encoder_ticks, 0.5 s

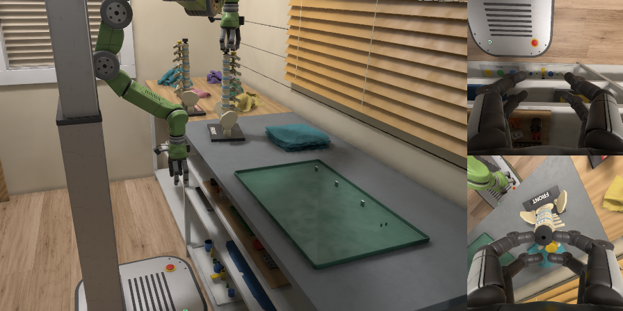R joints -52 66 -4 45 128 137 126, 461 296 1097, 0 0 -100, 58 81 0, 22, tips 19 -20 131, 18 17 130, -18 11 128, -18 -11 128. L joints -4 -18 -12 86 162 65 76, 208 190 634, 0 0 -100, 0 100 0, 59, tips 18 38 146, 18 -38 147, -18 -38 147, -18 38 147. Torso joints 824. Base. Camera -92 -1198 1320, 33 86 -39, 94 -35 2
1451,2794,2006,2565,3507,3602,3486,22,19,-20,131,18,17,130,-18,11,128,-18,-11,128,2002,1842,1913,3024,3892,2793,2914,59,18,38,146,18,-38,147,-18,-38,147,-18,38,147,824,0,0,2048

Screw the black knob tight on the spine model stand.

1449,2756,2016,2627,3455,3673,3855,7,19,-18,130,19,14,129,-18,15,129,-18,-14,129,2002,1842,1913,3023,3892,2793,2914,60,18,38,146,18,-38,147,-18,-38,147,-18,38,147,824,0,0,2048
